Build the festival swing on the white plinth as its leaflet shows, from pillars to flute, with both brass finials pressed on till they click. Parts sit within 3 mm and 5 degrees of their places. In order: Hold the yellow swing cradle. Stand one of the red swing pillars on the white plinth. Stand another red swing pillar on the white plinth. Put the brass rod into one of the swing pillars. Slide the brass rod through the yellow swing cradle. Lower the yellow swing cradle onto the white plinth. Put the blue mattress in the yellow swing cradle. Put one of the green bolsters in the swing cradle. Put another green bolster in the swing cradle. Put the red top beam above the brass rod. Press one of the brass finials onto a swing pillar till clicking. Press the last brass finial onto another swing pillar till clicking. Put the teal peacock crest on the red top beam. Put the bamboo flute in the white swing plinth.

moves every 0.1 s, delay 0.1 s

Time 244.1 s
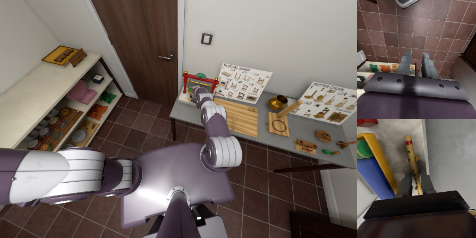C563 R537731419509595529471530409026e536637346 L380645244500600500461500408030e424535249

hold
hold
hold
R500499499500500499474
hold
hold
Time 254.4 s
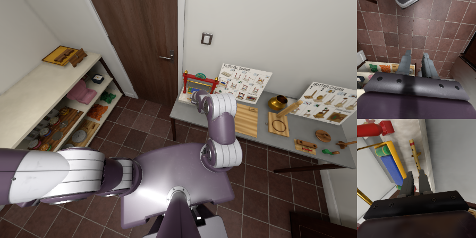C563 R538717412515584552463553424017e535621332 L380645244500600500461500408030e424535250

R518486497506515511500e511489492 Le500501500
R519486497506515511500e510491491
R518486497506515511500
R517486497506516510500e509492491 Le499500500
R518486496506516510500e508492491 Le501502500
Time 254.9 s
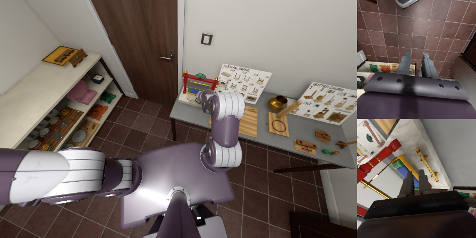C563 R547710411513581557435550443017e540616327 L380646244500600500461500408030e423535249

R518485497506515510500e508493490 Le501502500
R518485497507515511500e508494489 Le501502500
R518486497507516511500
R518486497506516511500
R518486497506515510500
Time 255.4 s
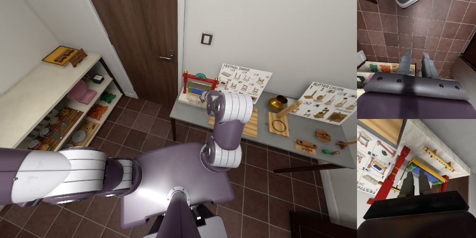C563 R557702409514577563412538473017e545611321 L380645244500600500461500408030e424535249

R516488498505513509500e506494494 Le500501500
R514489498505512508500e505491498 Le500502500
R514489498505512508500e505489500 Le501502500
R516488497505513509500e506488499 Le501502500
R518487497506515510500
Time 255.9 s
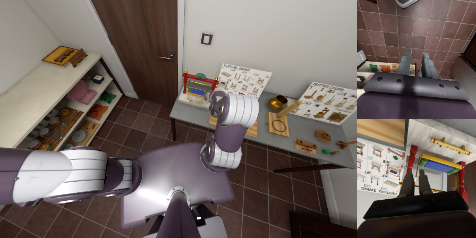C563 R564696409517574566404526495017e547608319 L380645244500600500461500408030e424536249

R518486497506516511500 Le498498500
R518486497506515511500
R519487499506514510500
R520491505506512509500e508498502
R522496516505509506500e510503512
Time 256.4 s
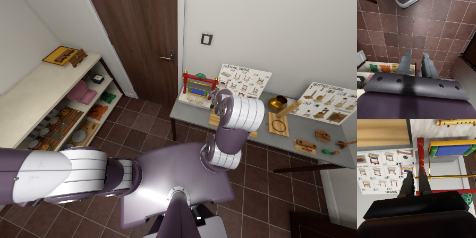C563 R573690408521571568403507523017e550604318 L380646244500600500461500408030e424536249

R523501524502505503500e512510520 Le500500500
R520504527501502501500
R516507525
R511509520
R507509515
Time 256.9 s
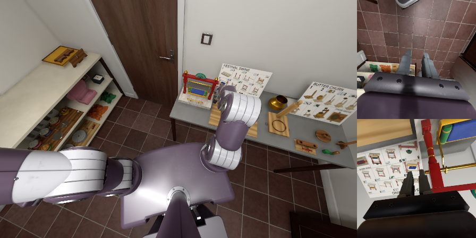C563 R584690419523569569405500531017e556608326 L380645244500600500461500408030e423535249

R504507510
R502505506
R500502503
hold
hold
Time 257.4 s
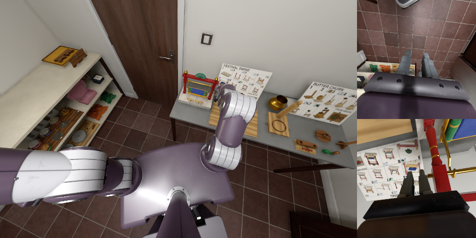C563 R586694425523569569405500531017e558612332 L380645244500600500461500408030e424535249

hold
R499500500
R497500501
R496500502
R496500501
R497500500
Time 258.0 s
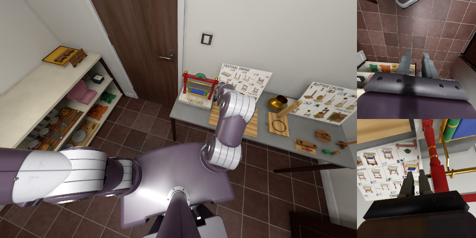C563 R585694425523569569405500531017e557612333 L380645244500600500461500408030e424535249

hold
R498499500
hold
hold
hold
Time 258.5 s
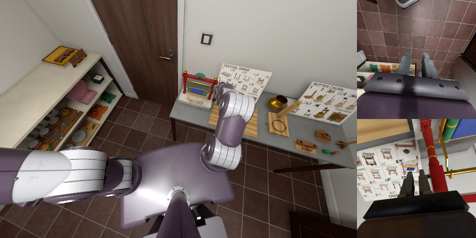C563 R584694426523569569405500531016e557612333 L380645244500600500461500408030e424535249

hold
R499500499
R498500500
hold
R499499500
R499499500
hold
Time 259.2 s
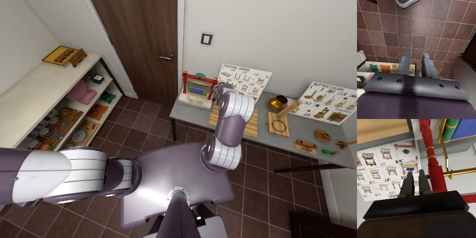C563 R583695426523569569405500531016e557612333 L380645244500600500461500408030e424535249

R499499499
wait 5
R499499499
hold
hold
hold
R500499499
R501499499
R502499499
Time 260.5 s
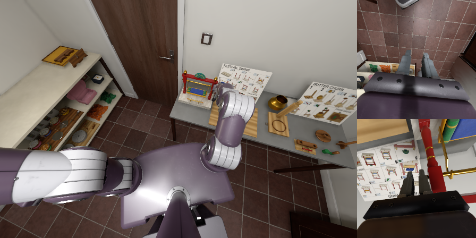C563 R583695426523569569405500531016e556612333 L380645244500600500461500408030e424535249

R503499498
R504499498
R506498497
R506499497
R505499497
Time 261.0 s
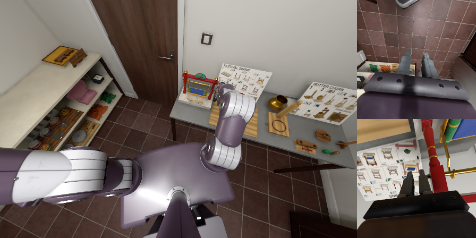C563 R585694425523569569405500531017e558613332 L380645244500600500461500408030e424535249

R503499498
hold
hold
hold
R499496495
R497492491
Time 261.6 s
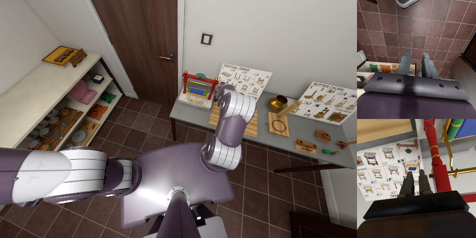C563 R586694425523569569405500531017e558612331 L380645244500600500461500408030e424535249

R494487485
R490485481
R486485477
R481486474
R474486475
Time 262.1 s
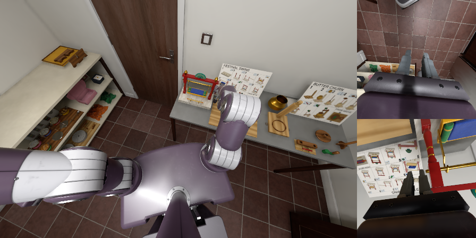C563 R581688416523569569405500531017e553605322 L380645244500600500461500408030e424535249

R467486480
R461488493500500500500e482474502 Le500501500
R457490505501500500500e480477514 Le500502500
R452490514502500500500e477482519 Le500502500
R448490518e473488518 Le501502500
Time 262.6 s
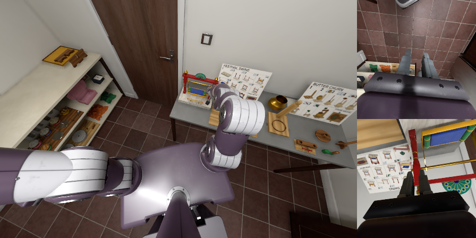C563 R562682412523568570405500531017e543594323 L380646244500600500461500408030e424536250

R446489519501500499500
R446489519502500499500
R446489519
R446489519502499500500
R447488519502499499500
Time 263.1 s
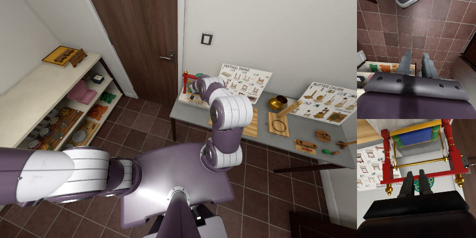C563 R537677420524566572405500532017e531591330 L380646244500600500461500408030e425536249

R447488520503499499500
R447489519
R449489518502500500500
R455490516502500500500
R463491513502499500500
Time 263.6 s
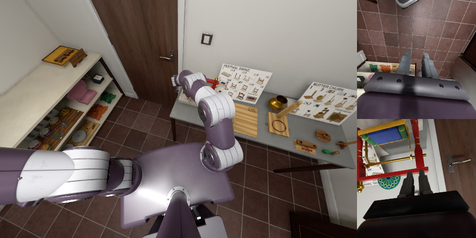C563 R506671431525563574405501532017e512595337 L380646244500600500461500408030e425536249

R474493509502499500500
R485495506
R495498503
R499498501
hold
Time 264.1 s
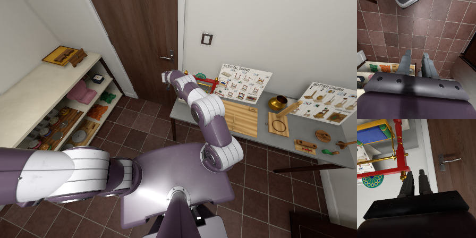C563 R496670435525561575405500531017e508598338 L380646244500600500461500408030e425536249

hold
hold
R502499499
R502502499 L501501499
R502508499e500509500 L502508499e500509500
R502516499e500517500 L502516499e500517500
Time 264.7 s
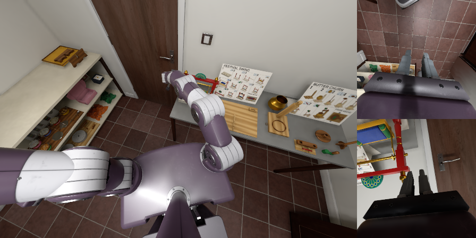C563 R496670435525561575405500531017e508599338 L380646244500600500461500408030e424536249

R501524499e500524500 L502523499e499523500
R501525499e500525500 L501525499e497523500
R501524499e500524500 L501524499e498523500
R501521499e500522500 L501521499e500522500
R502518499e500520500 L501518499e502521500
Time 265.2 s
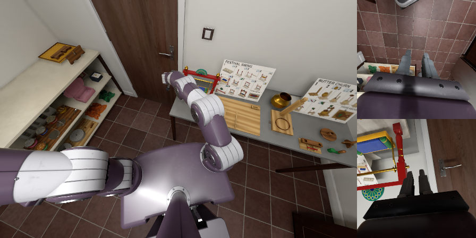C563 R496671435525561575405500531017e508600338 L380647244500600500461500408030e424537249

R502512499e501514499 L502512499e505517501
hold
hold
R501498499
hold
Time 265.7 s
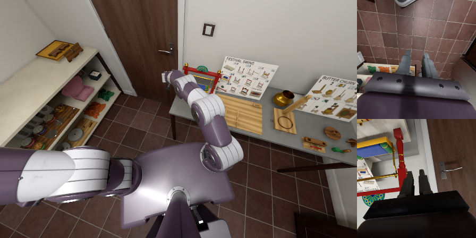C563 R496669435525561575405500531017e508598338 L380646244500600500461500408030e425536249

hold
R503501504502500499500
R505503510504500499500
R508506517507500498500
R510506523509499497500
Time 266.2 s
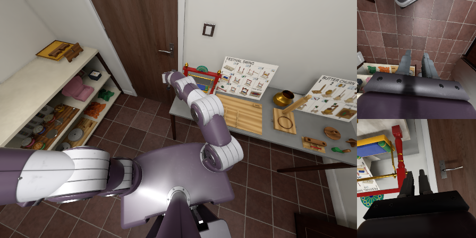C563 R497671439526557578405500531017e509604340 L380646244500600500461500408030e425536249

R511507524509499497500
R510507522508500498500
R508506518506500499500
R506506515
R504505511
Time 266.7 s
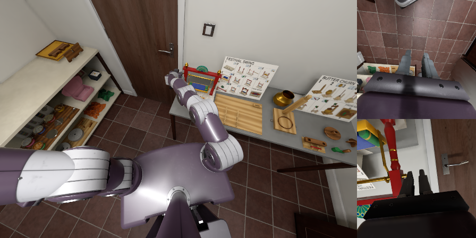C563 R501675450528547584405500531017e511620343 L380646244500600500461500408030e425536249

R504504507
hold
R502499501
hold
hold
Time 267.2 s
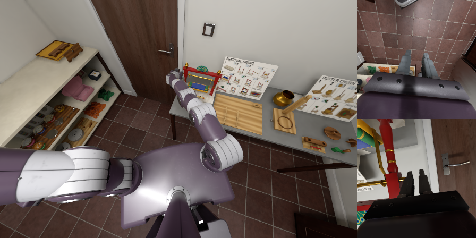C563 R502676452527547584405500531017e511624344 L380646244500600500461500408030e425536249

R501499499
hold
hold
R502499499
hold
L501499499
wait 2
R504499498
R506499497
R506499496
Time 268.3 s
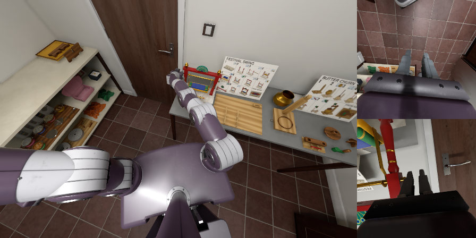C563 R503676452527547584405500531017e512624344 L380646244500600500461500408030e425536249

R505499497
R504499498
R504500498
hold
R503499499
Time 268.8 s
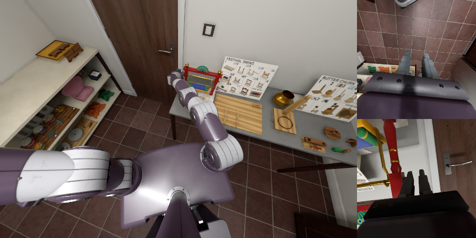C563 R504676451527547584405500531016e513622343 L380646244500600500461500408030e425536249

hold
hold
hold
R502499498
R503499498
hold
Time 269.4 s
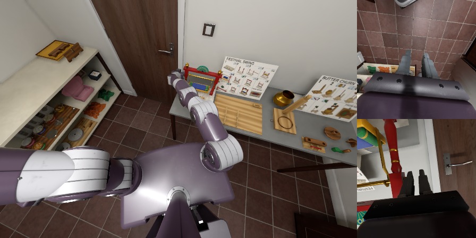C563 R505676451527547584405500531016e513622343 L380646244500600500461500408030e425536249

R503499499
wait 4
R501499499
R500499499
R498499500
R495499501
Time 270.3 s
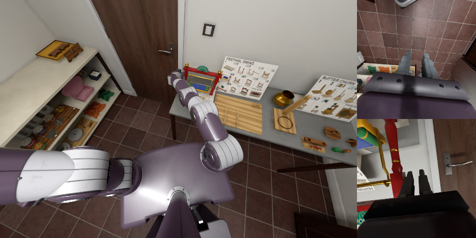C563 R505676451527547584405500531016e513622343 L380646244500600500461500408030e425536249

R493498499
R492494491
R491488483
R491484474
R490481469
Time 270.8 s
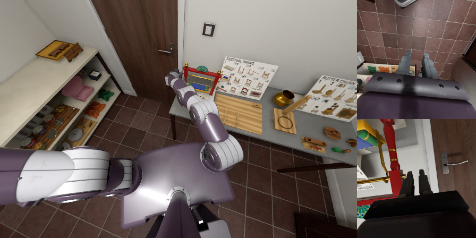C563 R499673445527547584405500531017e510615340 L380646244500600500461500408030e425536249

R490480466
R490479465
R489477461e493461478 Le500501500
R488474458
R488474458500501499500
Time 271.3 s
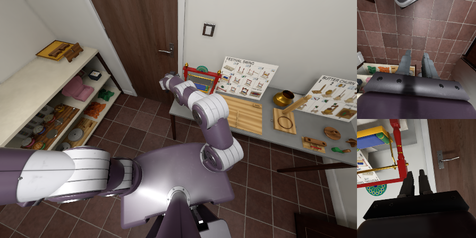C563 R493662426526547584405499530017e507596328 L380646244500600500461500408030e425537249

R489477462
R492483472
R496489482
R500495491
hold
